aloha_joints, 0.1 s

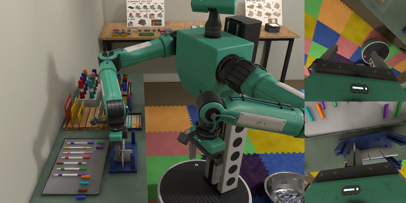R joints 84 2 -96 78 -95 83 -79, 573 114 69, 0 0 -100, -40 -91 0, 3. L joints 132 89 -119 113 96 -102 25, 436 516 250, 0 0 -100, 0 -100 0, 110. Torso joints 583. Base. Camera 880 1067 850, -39 -79 -48, -90 44 0
[2.307, 1.546, -2.072, 1.978, 1.681, -1.778, 0.438, 1.00, 1.472, 0.027, -1.680, 1.364, -1.650, 1.440, -1.378, 0.03, 0.583, 0.000, 0.000, 0.000]

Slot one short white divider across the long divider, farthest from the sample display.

[2.307, 1.546, -2.072, 1.978, 1.681, -1.778, 0.438, 1.00, 1.468, 0.027, -1.683, 1.363, -1.654, 1.437, -1.378, 0.00, 0.583, 0.000, 0.000, 0.000]
